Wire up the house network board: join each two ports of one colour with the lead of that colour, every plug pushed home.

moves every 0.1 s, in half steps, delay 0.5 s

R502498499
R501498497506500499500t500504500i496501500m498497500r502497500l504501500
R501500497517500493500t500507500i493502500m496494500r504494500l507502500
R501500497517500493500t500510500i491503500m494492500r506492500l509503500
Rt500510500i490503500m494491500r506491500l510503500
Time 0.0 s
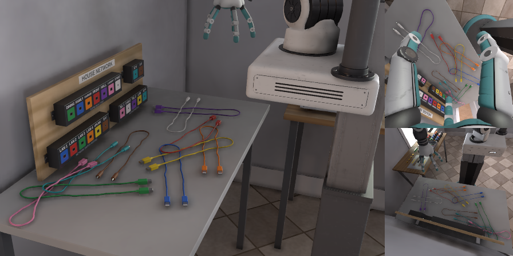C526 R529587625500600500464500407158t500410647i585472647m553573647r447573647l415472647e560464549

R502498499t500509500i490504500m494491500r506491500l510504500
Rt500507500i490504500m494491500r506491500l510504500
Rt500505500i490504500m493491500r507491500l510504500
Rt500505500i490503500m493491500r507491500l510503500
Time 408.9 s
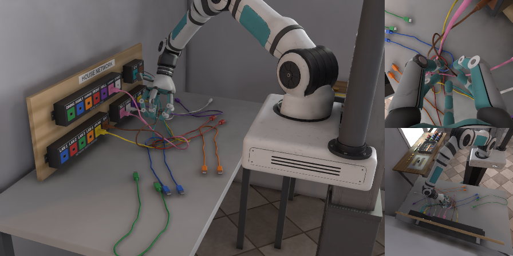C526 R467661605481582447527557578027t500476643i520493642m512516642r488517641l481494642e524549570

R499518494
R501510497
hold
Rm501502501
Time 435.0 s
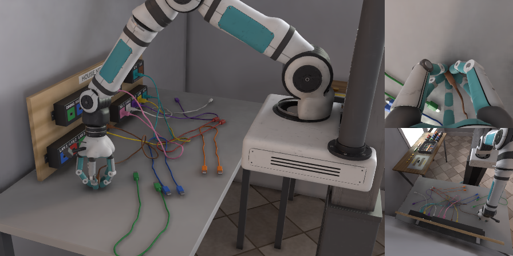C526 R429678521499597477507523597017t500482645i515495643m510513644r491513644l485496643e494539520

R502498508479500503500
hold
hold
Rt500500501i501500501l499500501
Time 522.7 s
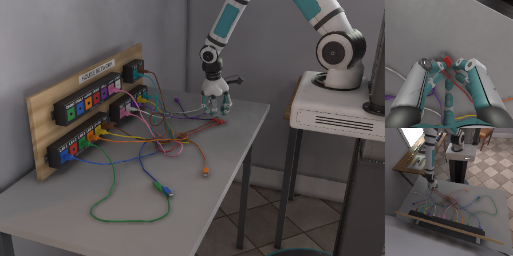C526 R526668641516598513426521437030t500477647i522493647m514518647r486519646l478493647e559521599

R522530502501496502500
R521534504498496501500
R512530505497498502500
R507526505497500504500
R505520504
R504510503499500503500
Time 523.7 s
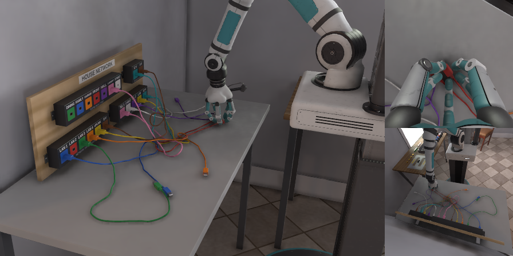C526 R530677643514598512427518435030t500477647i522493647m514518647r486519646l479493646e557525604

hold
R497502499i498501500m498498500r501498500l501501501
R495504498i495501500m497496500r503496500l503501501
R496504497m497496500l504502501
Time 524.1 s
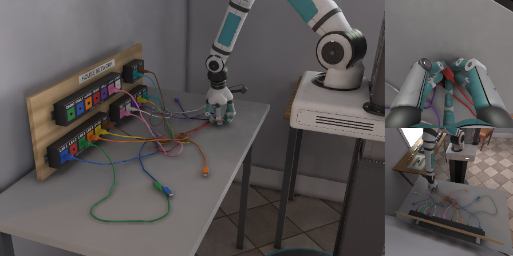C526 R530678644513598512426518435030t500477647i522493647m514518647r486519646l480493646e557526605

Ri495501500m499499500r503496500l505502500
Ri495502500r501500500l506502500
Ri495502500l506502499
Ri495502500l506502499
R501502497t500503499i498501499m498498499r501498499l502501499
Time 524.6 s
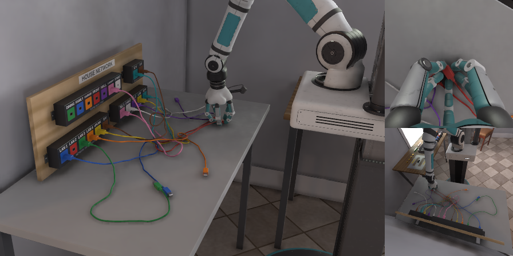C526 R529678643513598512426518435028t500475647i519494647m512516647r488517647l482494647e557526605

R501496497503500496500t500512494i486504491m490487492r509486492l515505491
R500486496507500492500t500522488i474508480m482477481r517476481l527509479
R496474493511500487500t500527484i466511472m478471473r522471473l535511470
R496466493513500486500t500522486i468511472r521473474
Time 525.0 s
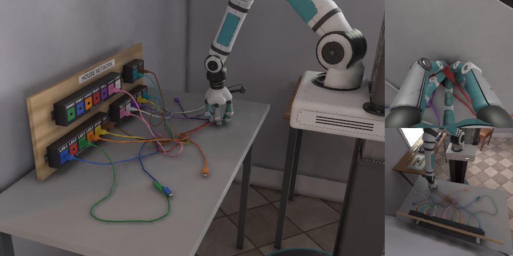C526 R529678643513598512427518435028t500475647i515495647m512516647r488517647l486495648e557526605

R494470494512500489500i468511473m481474476r520474476
R495478496509500491500m481475477
R499488498r519475477
R500494500l533511472
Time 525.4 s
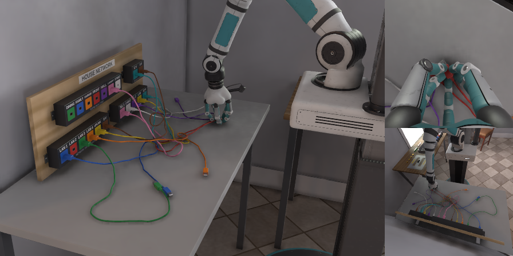C526 R528675643519597517428526436018t500481645i513495646m510513645r490512645l487496647e555525602

hold
hold
hold
hold
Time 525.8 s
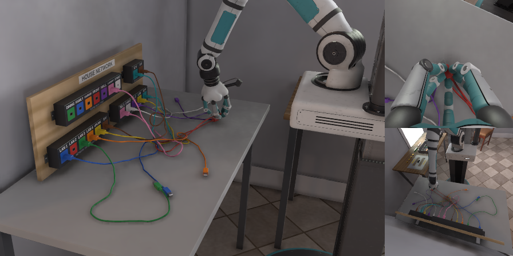C526 R528670642526594523430535438018t500481645i513495646m510512645r490512645l487496647e554524598

R502500499
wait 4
R502462499t500525482i465512468m480472473r521472472l537512466
R502422499t500528479i462512464m478470469r522470468l539512462
R502392499i462512463m478469468r522469468l540512461
R501382497500498500500
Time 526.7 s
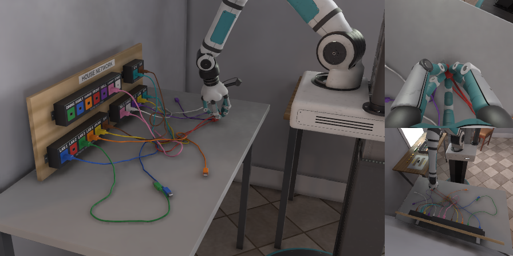C526 R527670642526594523430534438018t500481645i513495646m510513645r490512645l487496647e554524598

R495378491500494500500m479469469
R484384479501490497500r522470469
R459410454503474496500
R436442430503458496500
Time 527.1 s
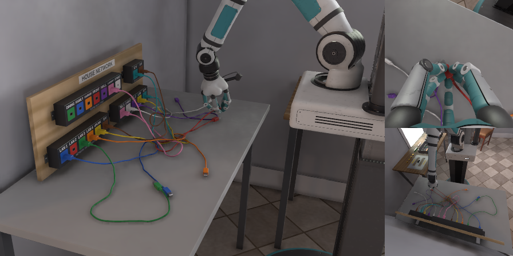C526 R527660642526594523430534438017t500481645i513495646m510512645r490512645l488496646e561515593

R423472415503450496500
R418490410505448497500
R419500408505446497500
R419500408503446498500
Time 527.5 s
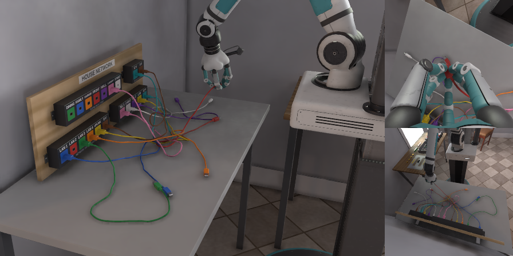C526 R524634639524594526434535433017t500481645i513495646m510512645r490512645l488495646e572505581

R420500409504446500500
R420500409505446502500
R420500409504446503500
R419498412504446503500t500529478m479470470r521470470
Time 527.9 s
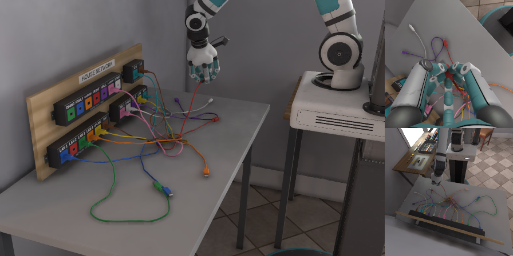C526 R507629620515592537465540415017t500481645i513495646m510512645r490512644l488495646e569504572

R419498412505446502500
R421498411505446502500
R421500411504446503500
R419498412503446505500
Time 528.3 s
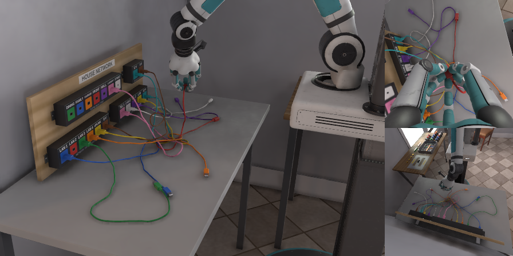C526 R488629600499590544502544410017t500481645i513495646m510512645r490512644l488495646e565506564

R419498412503446505500
R420498414503444505500
R420498414503446505500
R418502415503446505500
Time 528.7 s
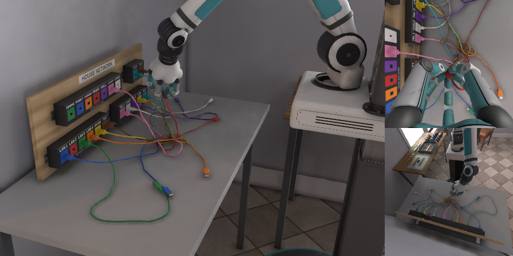C526 R470629580481588543537547420017t500481645i513495646m510512645r490512645l488495646e559509557

R421522423501450506500
R426548436501458506500
R443580463500472504500
R459606488499486503500t500530477i461512463m480470471l540511462
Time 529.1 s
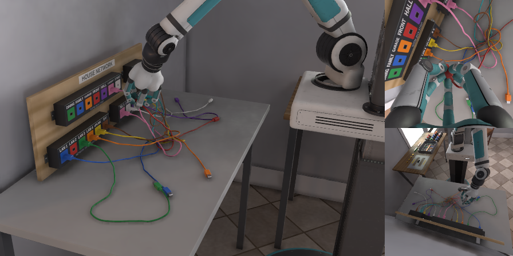C526 R451629560462586534565551443017t500481645i513495646m510512645r490512645l488495646e554514551

R465616508
R466612517498498501500
R462584521
R458550523
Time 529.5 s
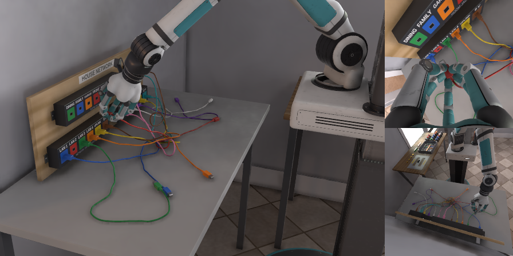C526 R433637543450584521578554469017t500481645i513495646m510512645r490511645l488495646e543524547

R464522518r521471471l540511461
R477510513
R489502509
hold
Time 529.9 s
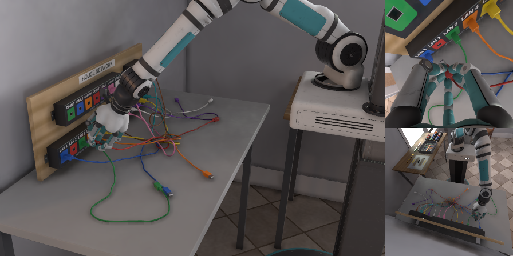C526 R425661544450584518580554473017t500481645i513495646m510512645r490511645l488495646e531542547

hold
hold
hold
hold
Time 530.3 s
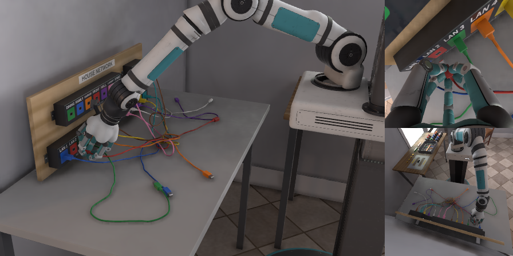C526 R417666547449584518580554472017t500481645i513495646m510512645r490512645l488495646e527548548

Rt500530476i461511462m481470472r520471472
R504496503
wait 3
R496496505499500503500
R488496507
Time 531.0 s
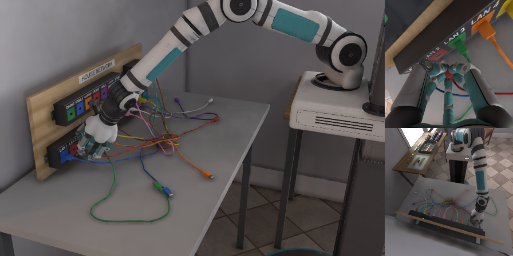C526 R417666547449584518579554472017t500481645i513495646m510512645r490511645l488495646e527548548

R488496507
R491496505
R496496505
R496498505
R495496503t500531475m481471473r520472473
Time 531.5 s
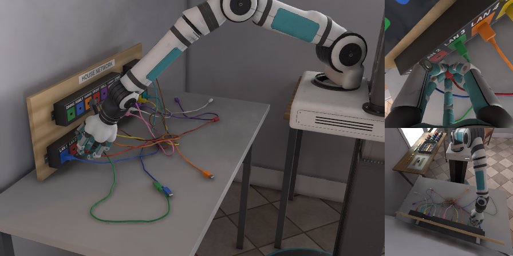C526 R416666548448584518579555472017t500481645i513495646m510512645r490511645l488495646e527549549

R493496504501500497500
R491494505499500494500
R490494506497500495500
R490494506498500497500
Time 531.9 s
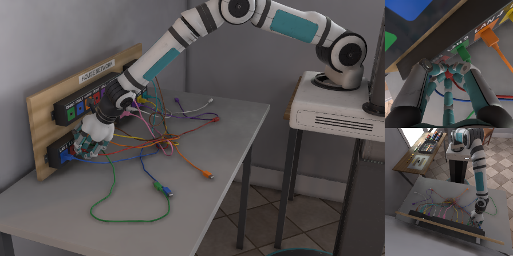C526 R414666549448584518579555472017t500481645i513495646m510512645r490511645l488495646e526550549

R491494505
hold
R493496504498500501500
hold
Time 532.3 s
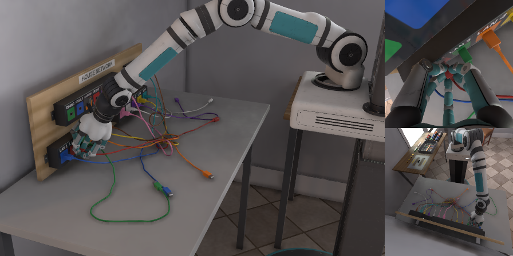C526 R413666549451586517581551472017t500481645i513495646m510512645r490512645l488496646e526553549

hold
R499496503t500524482i467508473m485476481r516477481l533508473
R504496503501500502500t500509495i487503493m494491495r506491495l513503493
R505498502504500507500t500499500i500501500m500500501r500500501l500501500
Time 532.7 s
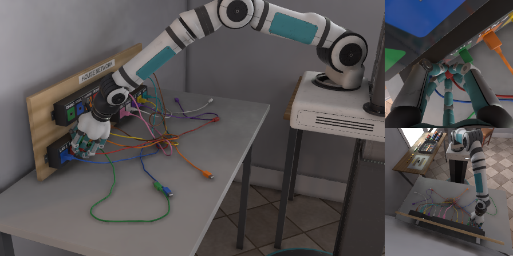C526 R412666549453586517582550471017t500481644i513495646m510512645r490512645l488496646e525553550

R505498502506502515500i501500500m500501500r500501500l499500500
R507498501506502519500t500499500r500500499
R507500501506500519500t500499500i500500499m500500499r500500499l500500499
R506502499506500519500i500500499m501501499r500501499
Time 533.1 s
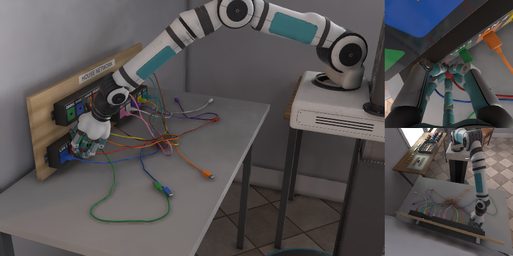C526 R412666549452586517581551471018t500481645i513495646m510512645r490512645l487495647e525553550

R507502501506500519500t500499500
R507500501505500518500t500501500i500500499l501500499
R506500499507500517500t500502499
R508500498510500522500t500503500l501500498
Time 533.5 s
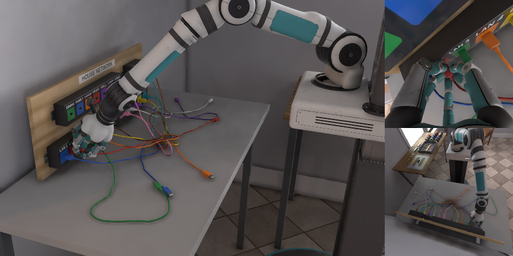C526 R413666550442579521574562474021t500480645i515495647m511514645r489513645l485495647e527550548

R510502497510500526500
R509502500509500529500t500501500
R509504500511500533500l501500499
R510502497510500531500m499500500l501500500
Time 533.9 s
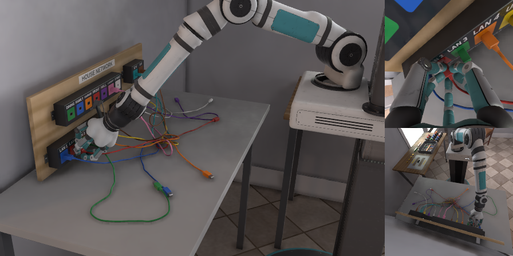C526 R414666549432570524566572477022t500480645i515495646m512515645r489514645l484495647e527550546

R507500496506500519500
Ri499500500m499501501l500500501
Rr499500501
hold
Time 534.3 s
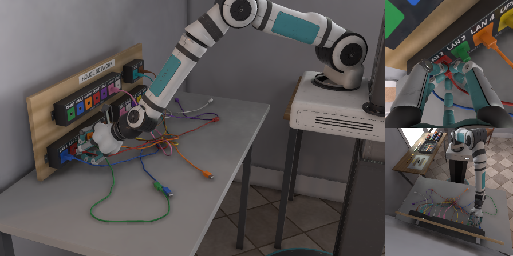C526 R415667549419552529549586483021t500482644i516494646m512514645r489514645l485495646e526553543

Rt500498502i501500500m500502502r499502502l501501500
Rt500500502m498499501r502499501l504502500
R504498500t500501502m498498501
Rt500503500m497497500r503497500l504501500
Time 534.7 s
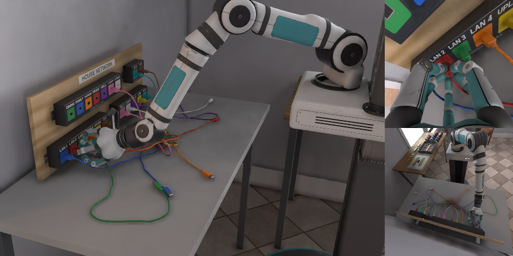C526 R415667549415544530541590485020t500482644i516495646m511514645r489514645l485495646e526555542

Rt500504500m497496500r503497500l499500500
R497496504t500505500m497496500r503497500l499500499
R496494505m497496500r503497500
R492494507t500504500r503496500
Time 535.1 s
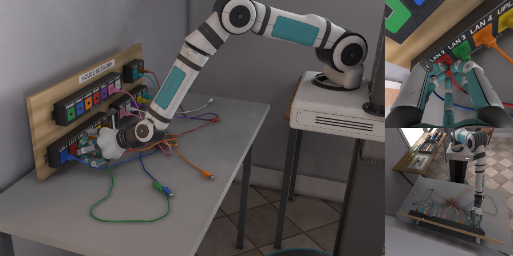C526 R415667548416544530542590486020t500481646i517494646m510514646r489514646l487496647e526555542

R486494508t500505497i492502496m494492495r505493496l509502496
R480492509t500505497
R473490513499500503500i492502497m494491494
R465486515
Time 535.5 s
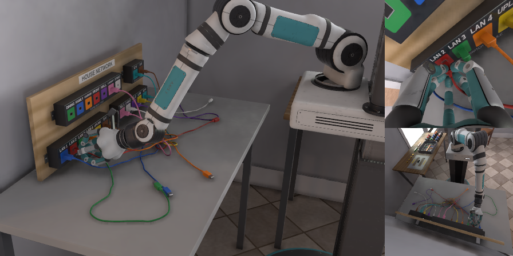C526 R415667549416544530542590486012t500486647i518494646m508511647r492511647l486496646e526555542

R461486517t500504498
Rt500505498i492502496m494488494r505490495l509501496
Ri491502496m494487493r506488494l510502495
R479492512t500505498i490501495m494484491r508486492l512501494
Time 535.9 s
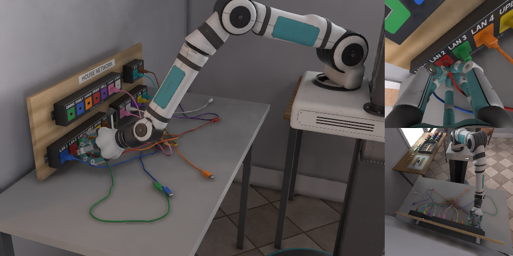C526 R414667549416545530543589485010t500488645i516496645m507512647r493512647l488497645e525556543

Rt500505498i489500495m493483491r508484491l513500494
Rt500505497i488500494m492482489r509483490l514500493
Rt500506497i487501493m492481488r510482489l515501492
Rt500507497i486501493m491480488r510481488l516501491
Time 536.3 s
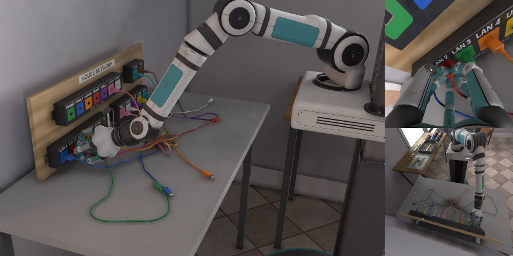C526 R411666550416545530542589485012t500491644i515498645m505515648r492515648l488500645e525557544

Rt500508496i485501492m490479487r511480487l517501490
Ri484502491m490478486r512480486l518501489
Rt500509495i483502490m489477484r512479485l519502488
Rt500510494i482502489m488476483r513478484l520502487
R488494511t500509495i483502490m488477484r512478485l519502488
R491494509t500502498i490500494m494485490r507485490l511500493
R496496505t500492502i501496500m502497496r499497496l498496499
R501496502t500486503i507494502m507504498r494503498l490493501
R505496502t500485504i508494503m508505499r494504499l490493502
R509494500i508495502m509505500r494505500l490493502
R513492495t500495501i503498501m508504501r495504501l496497501
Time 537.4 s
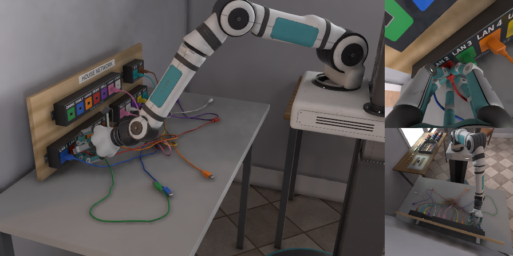C526 R411666550415544530542590485011t500491643i514499644m505515648r493515648l488500645e525557544

R517492493t500498501i501500500l499499500
R526486493499500494500t500501500l501501500
R538466490492500477500r499502501
R553446484486500462500m500501501
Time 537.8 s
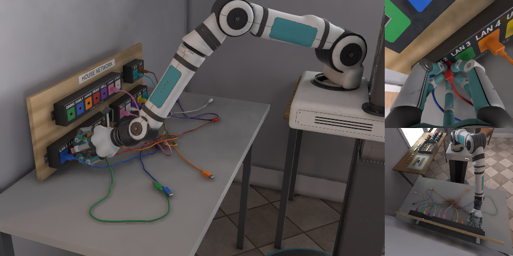C526 R411666550415544530541590485028t500477646i521493646m512518646r487517646l479493646e525557543

R578444471485502460500m499500500r501500500
R595460461486508467500m497499500r502499500
R587482459488518475500m497498500r502498500
R569498459490528478500
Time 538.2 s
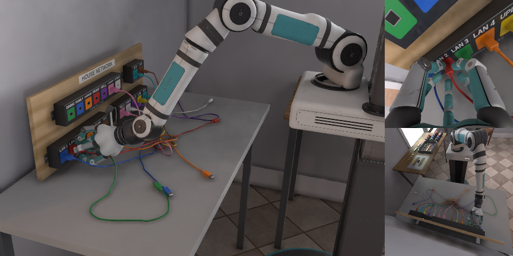C526 R416663548419551529548586483034t500476647i523493647m517520646r484520646l478493646e528549543

R562504459491532480500
R564506455489538481500
R570506452484544479500
R574508448480548477500
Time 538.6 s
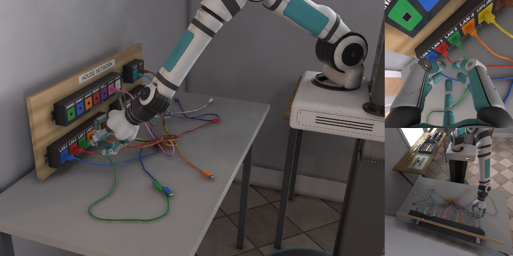C526 R434655540435571527565570471032t500477647i523493647m515520647r486520647l478493646e538532541

R583510440476556477500
R591512433471562477500
R596514433465566478500
R597514432463566482500
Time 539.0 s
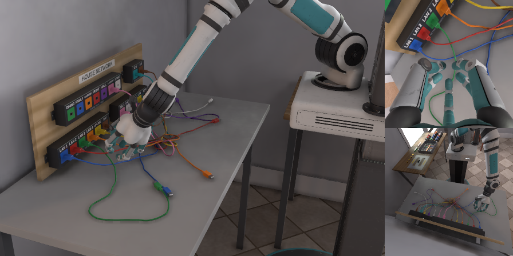C526 R448657531455582536563557448031t500477647i523493647m514519647r486519647l478493646e542530534

R598516434463566486500
R595520436463564491500
R573528450470550496500
R549534468480532497500
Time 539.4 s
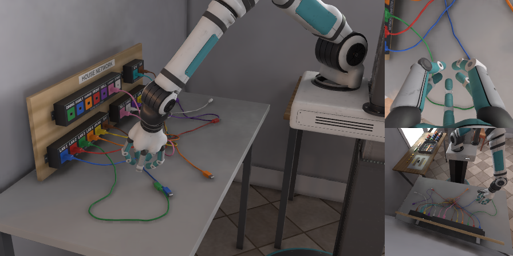C526 R468660517485594530539534414031t500477647i523493647m514518647r486519647l478493646e544529530

R526534485488516500500
R510526497496506500500
R503514501
hold
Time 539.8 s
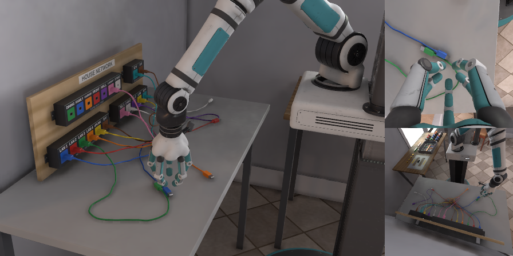C526 R487665503499600509499509400031t500477647i523493647m514518647r486519647l478493646e548526529

hold
hold
hold
R503508501t500504500i497501500m497497500r503497500l503501500
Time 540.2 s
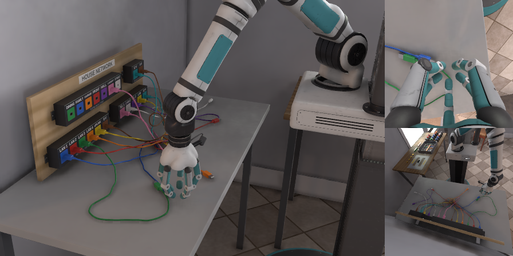C526 R490671501500600504492504400031t500477647i523493647m514518647r486519647l478493646e546528528

R503518501t500505500i495501500m496496500r503496500l504501500
R503520501t500505500m496496500r504495500l504501500
R501518502t500506500i495502500m496495500r504495500l505501500
R503516501t500505500i495502500m497495500r504495500l505502500
R503514501t500505500i495502500m497495500r504495500
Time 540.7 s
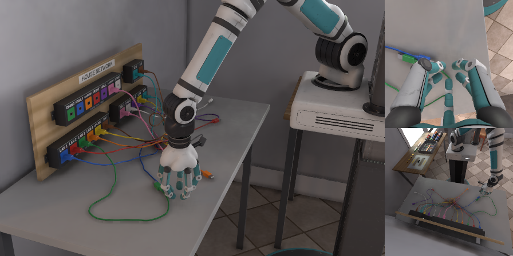C526 R490672501500600504492504400030t500477647i522493647m514518647r487518647l478493646e546528528

R503512501t500506500i495502500m496495499r504495499l505502500
R501508502t500506500i495502500m496495499r504494499l505502500
Rt500506500i495502500m496495500r504494500l505502500
Rt500506499i494502499m496495500r504494501l506502499
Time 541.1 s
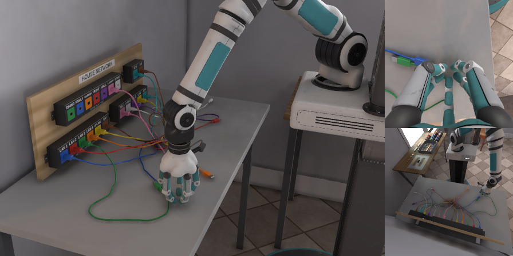C526 R490676501500600504492504400016t500484647i517495647m509513647r491513647l483494647e544531527

Rt500506499i493502500m495494501r504494501l507502499
R504502503i491503501l508503501
Rt500504498i491503500m495494499l509503500
Rt500508496i490504493m493491495r506491495l510503494
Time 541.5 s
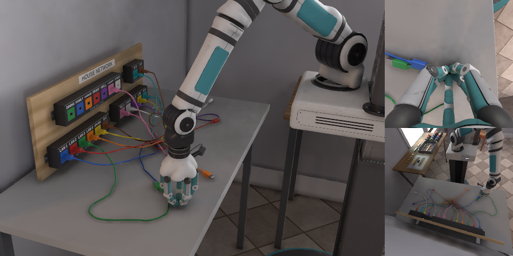C526 R490678501500600504492504400005t500490648i512496648m507509648r494508648l488496647e543533526

Rm493491495r506491495l509503492
R497504504m493491495
R488500507m493491495
R459498513
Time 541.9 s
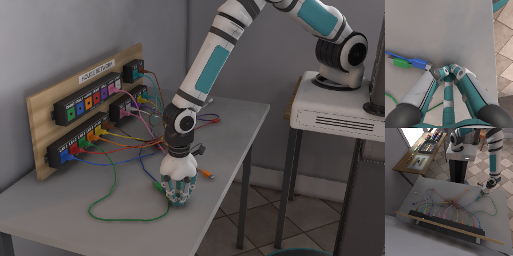C526 R490678501500600503492503400003t500491649i510497652m506508651r494507651l488496652e543532527

R431498520i491503494
R426498523t500507496i489504494m492489494r507490494l511504494
R434500521t500512493i482506489m487483489r512483489l517506489
R449498515t500516490i476508484m483477484r517478484l523508485
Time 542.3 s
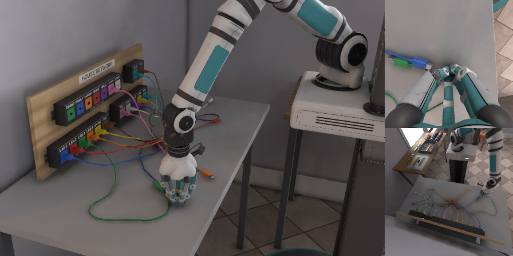C526 R489678501500600503492503400001t500492648i511497649m506507651r494506651l488496649e543533527

R463498511
R474498507
R485498506
R493498504m484479485r517479484l523508485
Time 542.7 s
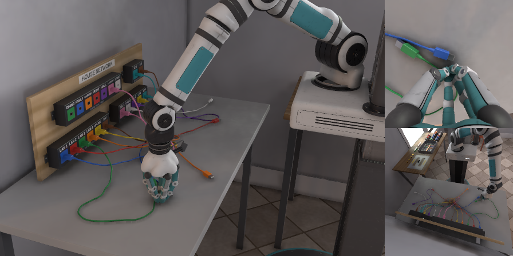C526 R474678505500600504492504400000t500493648i511497649m505506651r494506651l489496648e537539530

hold
hold
hold
R507496501
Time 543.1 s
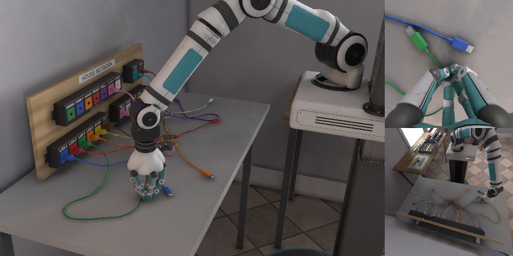C526 R467678507500600504492504400000t500494647i510496649m505505650r495505651l489496648e534543531

R511494499
R511480499
R506464499
R503452501
R503448501
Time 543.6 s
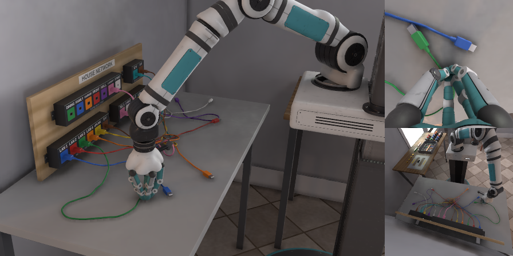C526 R467678507500600504492504400000t500494647i510496649m505505650r495505651l489496648e534543531

R503460501t500511494i483506490m489485490r512485490l516506490
R503482501t500505497i492503495m495493495r506493495l508503495
hold
Rm496492496r506492495l508504495
